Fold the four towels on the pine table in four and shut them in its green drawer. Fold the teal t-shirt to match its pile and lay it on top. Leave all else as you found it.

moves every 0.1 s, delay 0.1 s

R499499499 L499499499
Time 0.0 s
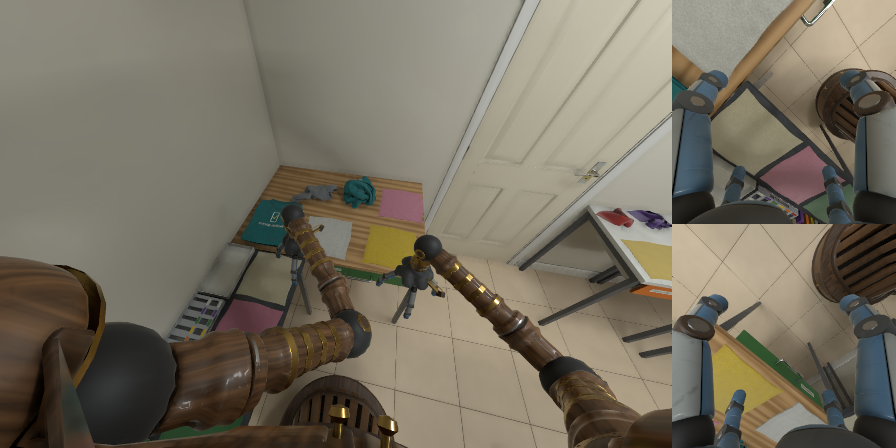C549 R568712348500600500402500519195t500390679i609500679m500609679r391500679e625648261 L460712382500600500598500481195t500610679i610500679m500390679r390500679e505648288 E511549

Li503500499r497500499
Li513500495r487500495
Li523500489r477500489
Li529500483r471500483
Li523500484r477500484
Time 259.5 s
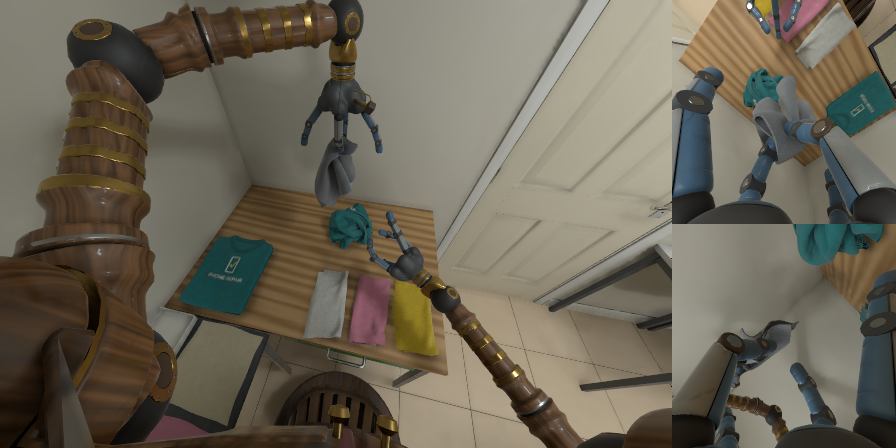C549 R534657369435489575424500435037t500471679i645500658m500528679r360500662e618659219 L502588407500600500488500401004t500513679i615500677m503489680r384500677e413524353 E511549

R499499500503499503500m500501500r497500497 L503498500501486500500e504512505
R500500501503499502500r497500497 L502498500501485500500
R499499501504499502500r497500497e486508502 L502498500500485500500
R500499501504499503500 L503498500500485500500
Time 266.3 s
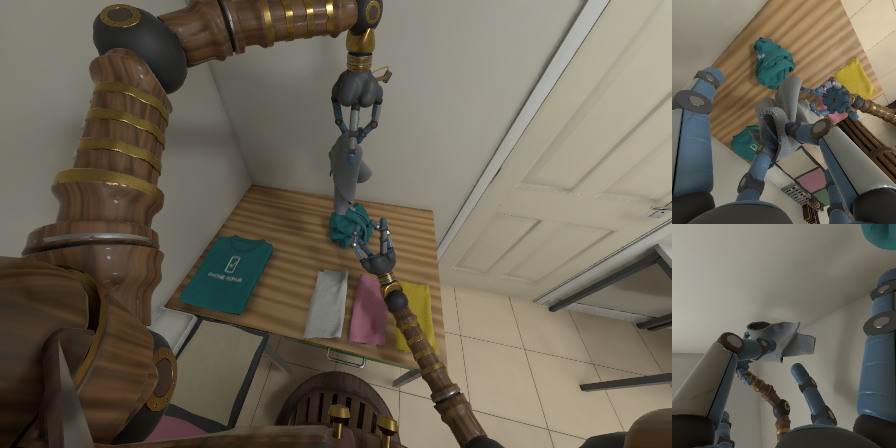C549 R524656381469451581407500464038t500471679i644500659m500529679r354500658e580675226 L512585410500600500599500489002t500512678i615500677m509491679r384500677e424521354 E511549

R487502496500513500500e492502503 L500499499500494500500
R485502498499513500500e490502507 L500499498500494500500
R484501499499513500500e486503509 L500499498501494500500
R484501499499514500500e480503509 L500499498501494500500
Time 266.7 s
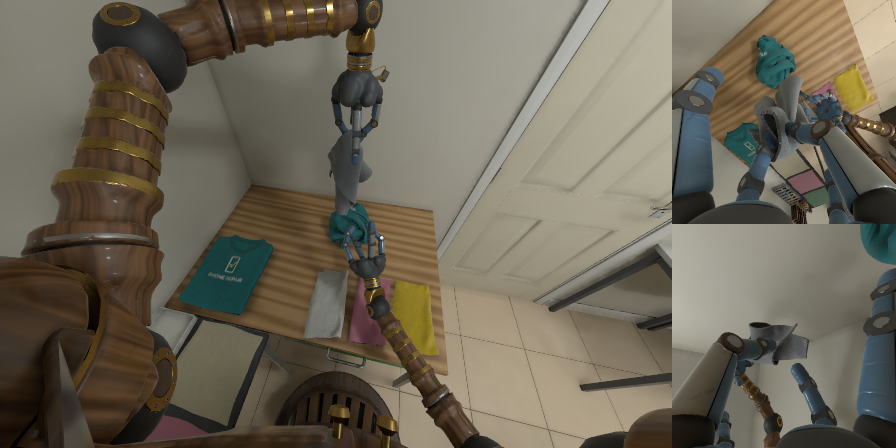C549 R518657380485452586402500482038t500471679i644500659m500529679r354500658e577676227 L512585410500600500600500499002t500512678i615500677m510491679r384500677e424520353 E511549

R483501499499514500500e477503510 L499499498500495500500
R483501499500514500500e475503512 L499498499500495499500
R484502499500513500500e474503513 L500499499500494500500
R487500499499511500500e477501511 L500499499500495500500
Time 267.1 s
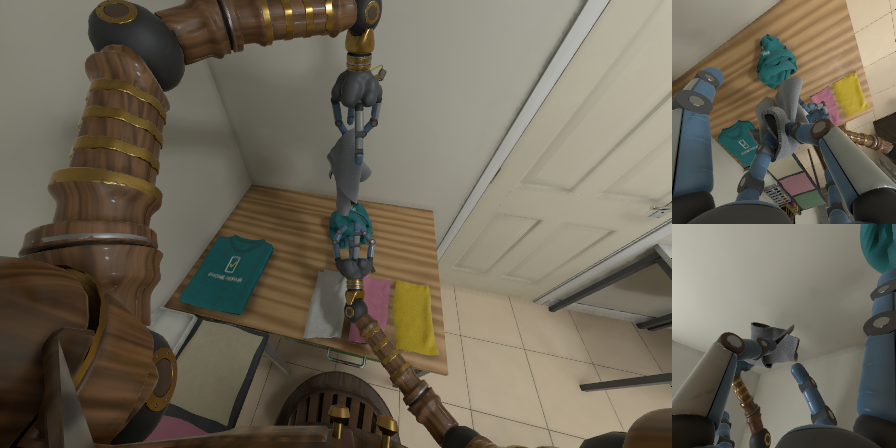C549 R512658380502453588400500503038t500471679i644500659m500529679r354500658e567677232 L512585410500600500600500507001t500512678i615500677m510491679r384500677e424519353 E511549

R491500499499508500500e481500508 L501499498500497500500
R495499499500504500500e488500505 L501498498500498500500
hold
hold
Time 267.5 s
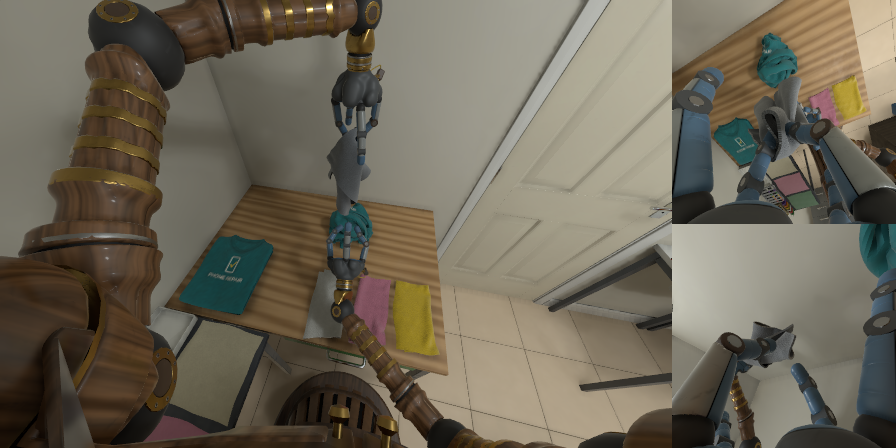C549 R509659380509453588401501510038t500471679i644500659m500529679r354500658e563677234 L512585410500600500599500511001t500512678i615500677m510491679r384500677e424519353 E511549

hold
hold
L500499498
hold
